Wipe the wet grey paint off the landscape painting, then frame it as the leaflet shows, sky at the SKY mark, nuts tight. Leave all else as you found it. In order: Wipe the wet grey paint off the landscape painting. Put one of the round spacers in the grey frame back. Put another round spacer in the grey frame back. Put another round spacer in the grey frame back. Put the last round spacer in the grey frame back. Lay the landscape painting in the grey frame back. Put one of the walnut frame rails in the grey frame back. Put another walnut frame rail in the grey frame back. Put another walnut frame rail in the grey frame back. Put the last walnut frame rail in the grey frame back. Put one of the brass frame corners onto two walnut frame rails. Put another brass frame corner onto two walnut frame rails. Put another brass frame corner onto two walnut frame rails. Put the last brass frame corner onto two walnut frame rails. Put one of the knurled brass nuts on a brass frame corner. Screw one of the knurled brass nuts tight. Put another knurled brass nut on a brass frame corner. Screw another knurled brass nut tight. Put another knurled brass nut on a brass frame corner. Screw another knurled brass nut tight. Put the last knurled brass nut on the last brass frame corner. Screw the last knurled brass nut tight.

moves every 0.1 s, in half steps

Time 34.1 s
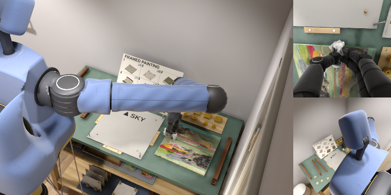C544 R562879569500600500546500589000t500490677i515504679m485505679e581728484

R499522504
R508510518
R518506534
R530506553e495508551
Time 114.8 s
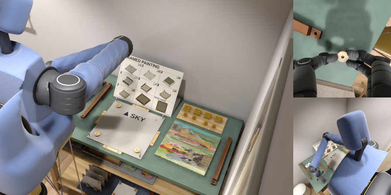C544 R388884597500600500481500402021t500478658i515522660m485522660e486754603

R556448499
R585446499
R607450498e608446460
R613456498e610444452
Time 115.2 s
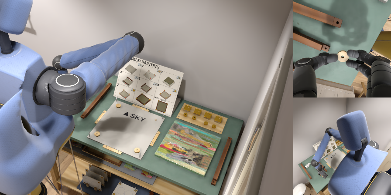C544 R405874597500600501481501402021t500478658i515522660m485522660e503744598

R601470496
R582482497
R556494499
R539496499
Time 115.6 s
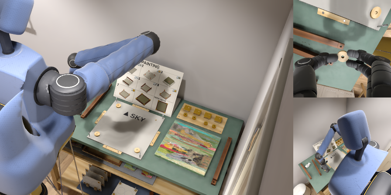C544 R423870597500600501482500402021t500478658i515522660m485522660e519738590

R547498500
R568498499
R588500497e571480443
R592498497
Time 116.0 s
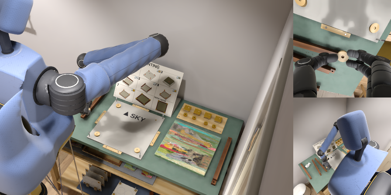C544 R437870597500600500482500402021t500478658i515522660m485522660e531735581

R573498498
R549498498
R543498498
R551498499
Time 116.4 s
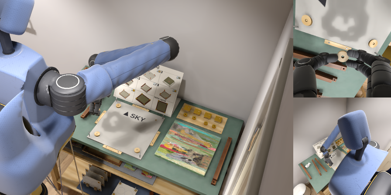C544 R450870597500600500482500402021t500478658i515522660m485522660e541732572

R575498499
R592498497e562480428
R588498497e553480434
R566496498e540486448
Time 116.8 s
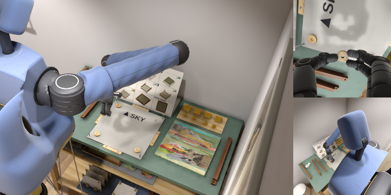C544 R468870597500600500482500402021t500478658i515522660m485522660e552729560

R545496499e526492463
R540498500
R561498501
R584498498
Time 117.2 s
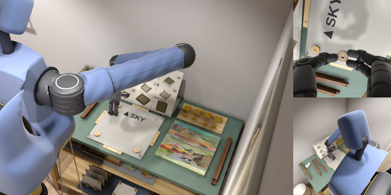C544 R479870598500600500482500402021t500478658i515522660m485522660e558727551

R591496496
R580498497e530486445
R556498499
R536496500
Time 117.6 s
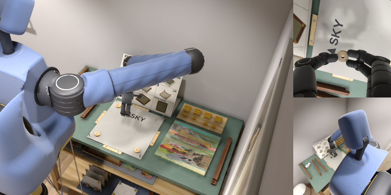C544 R496870597500600500482500402021t500478658i515522660m485522660e565724540

R539498499
R558498499
R579500498e529510436
R595500496e531520424
